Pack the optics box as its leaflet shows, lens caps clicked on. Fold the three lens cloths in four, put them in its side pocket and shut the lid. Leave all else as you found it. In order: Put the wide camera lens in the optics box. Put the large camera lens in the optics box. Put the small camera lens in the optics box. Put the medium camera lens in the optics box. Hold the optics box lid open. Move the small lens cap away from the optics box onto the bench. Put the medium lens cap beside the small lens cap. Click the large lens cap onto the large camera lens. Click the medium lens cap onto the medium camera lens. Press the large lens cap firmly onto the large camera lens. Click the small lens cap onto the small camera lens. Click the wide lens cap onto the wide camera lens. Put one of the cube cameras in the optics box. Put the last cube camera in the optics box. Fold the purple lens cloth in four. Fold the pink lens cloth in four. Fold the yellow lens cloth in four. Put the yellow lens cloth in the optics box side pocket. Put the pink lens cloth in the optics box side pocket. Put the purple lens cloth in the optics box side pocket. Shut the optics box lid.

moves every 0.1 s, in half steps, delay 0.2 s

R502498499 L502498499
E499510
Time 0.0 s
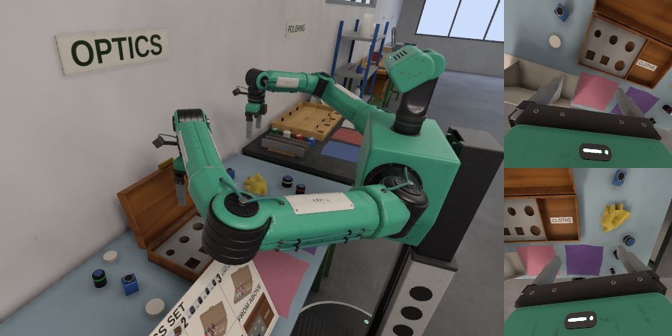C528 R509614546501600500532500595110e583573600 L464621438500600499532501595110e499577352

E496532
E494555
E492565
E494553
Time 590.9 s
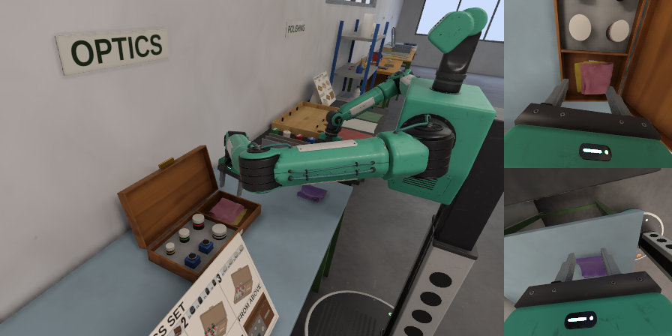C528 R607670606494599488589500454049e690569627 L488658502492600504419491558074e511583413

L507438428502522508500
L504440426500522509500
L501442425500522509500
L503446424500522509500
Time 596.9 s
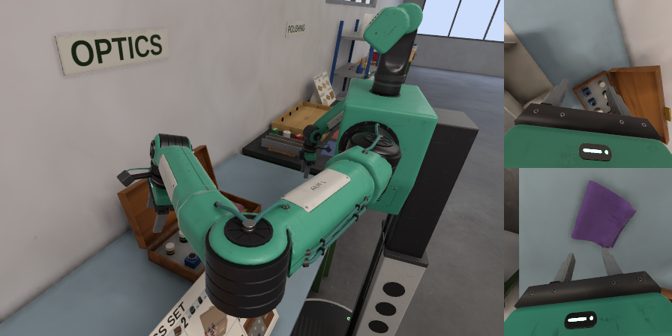C528 R578681581497600496504496400052e648569607 L444622409470595510459478588074e503565321

R535514497499532498500e508496497
R532516495499534498500e501494497
R532520493501534497500e494496502
R531522491501532497500e491498503
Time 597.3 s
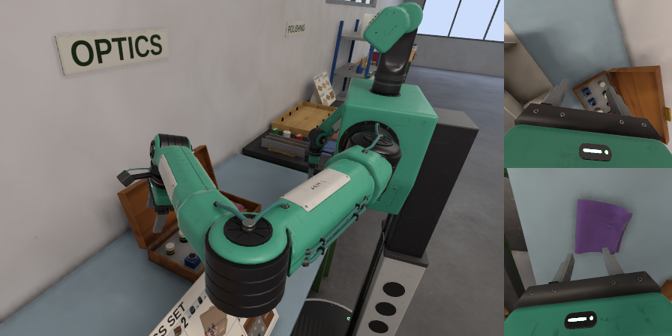C528 R586685580498600497478496403055e651567606 L444622409471595510458478588074e503564321

R527522493501532497500e491500503
R518512496500520500500e492500501
R506502498500506500500
R502498499
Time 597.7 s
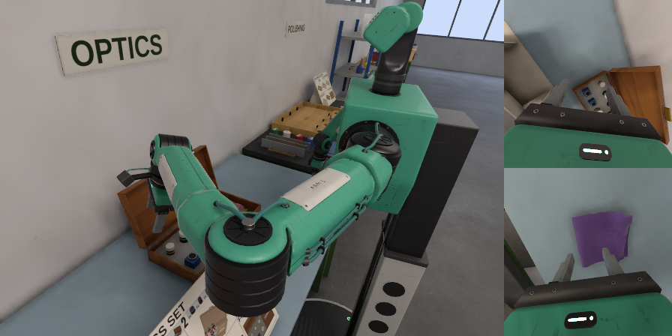C528 R591689579499600498455498411055e649566607 L444622409471595510458478588074e503564321

hold
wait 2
R506520498
R509538497
R509542497
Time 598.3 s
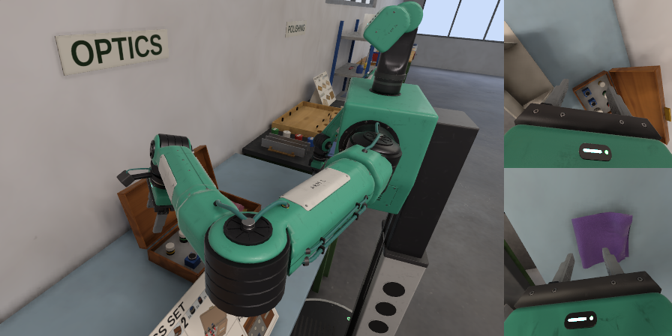C528 R592689579499600498454498411055e649566607 L444622409471595510459478588074e503564321

R508536497
R505528496
R503520497
R502514499
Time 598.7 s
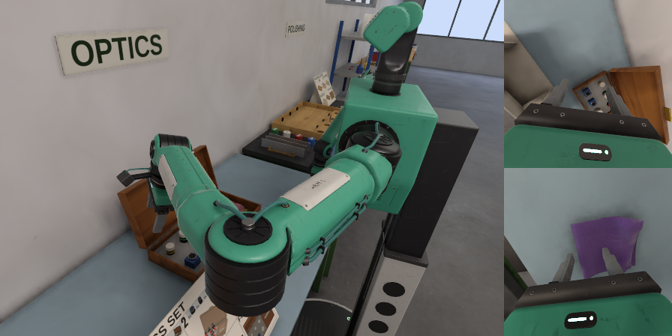C528 R593698579499600498454498411055e642570610 L444622409471595510458478588074e503564321

R502510499
hold
hold
hold
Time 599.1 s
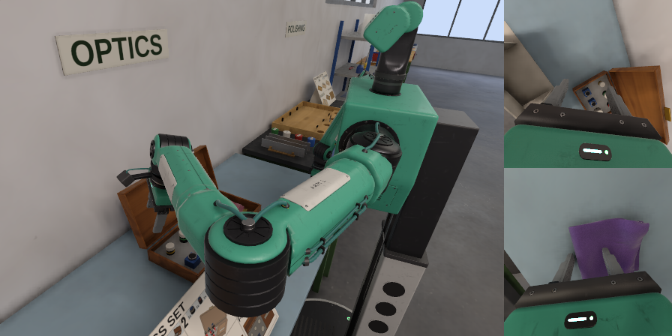C528 R593701578499600498454497411055e638571611 L444622408470595510459478588074e503564321

R501506497500500500494
R499506496500500500488
R498506494
R498506494500500500490
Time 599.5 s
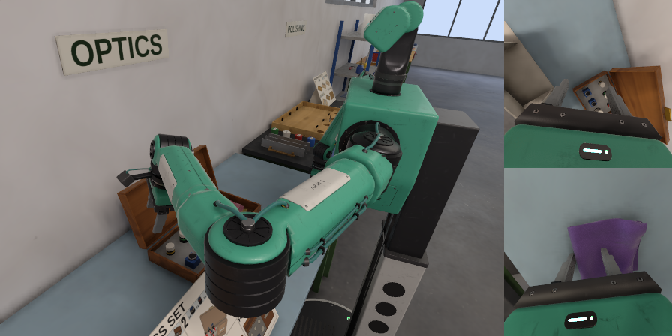C528 R593701578498600497454497411044e639571611 L444622408471595510458478588074e503564321

R498506494
R499506496502500499496
R498506494
R498506494500500500494
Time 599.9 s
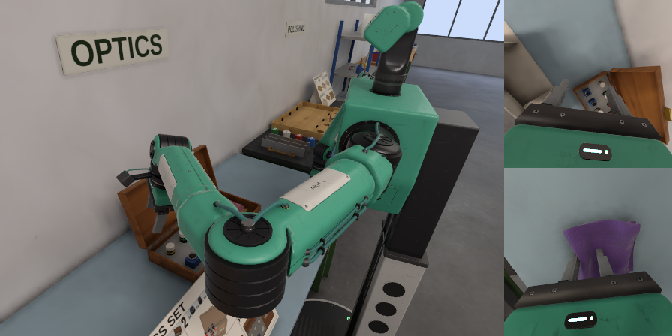C528 R592701576498600497454496411030e638572611 L444622408471595510458478588074e503564321

R498506494
R498506494500500500494
R497506492
R498506494500500500494
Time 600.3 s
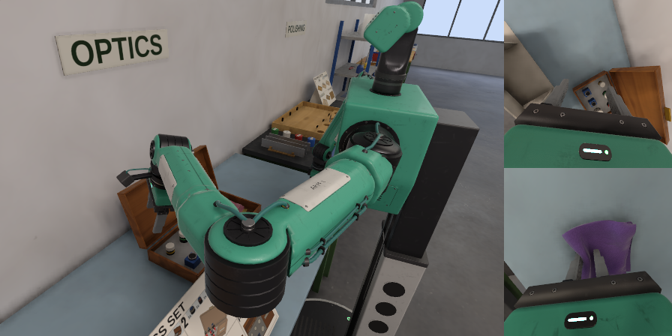C528 R592701575498600496454496411017e637572611 L444622408471595510459478588074e503564321

R498506494
R498506494500500500493
R498506494501500502493
R497506492501500502495
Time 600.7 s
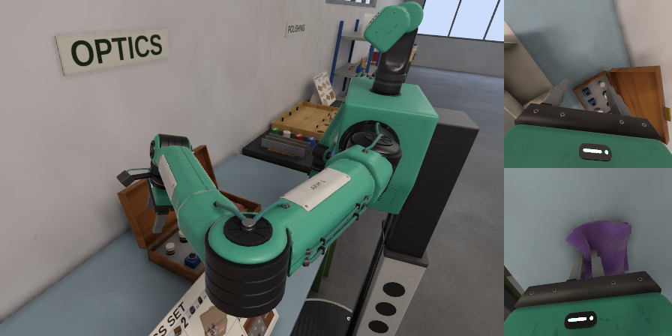C528 R591701574498600496454496411010e636573612 L444622408471595510459478588074e503564321

R500506494500500500495
R501506496500500500495
hold
hold
